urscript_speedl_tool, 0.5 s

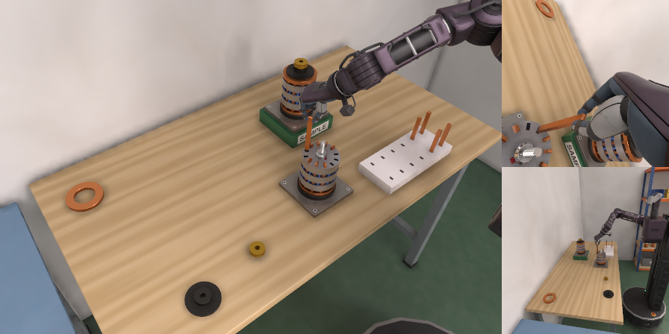R 144 645 790, 2 99 17, -91 -5 41, 1, tips 13 29 105, 13 49 106, 6 38 53, -9 36 47, -19 35 42. Base. Camera 891, 0 72 69, 100 0 0

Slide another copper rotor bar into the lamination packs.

speedl(in_tool([0.001, 0.001, 0.011, -0.01, -0.01, 0.00]), a=5)
rq_move(255)
set_thumb([0.000, 0.000, 0.000])
set_index([0.000, 0.000, 0.000])
set_middle([0.000, 0.000, 0.000])
set_ring([0.000, 0.000, 0.000])
set_little([0.000, 0.000, 0.000])
set_base([0.000, 0.000, 0.000])
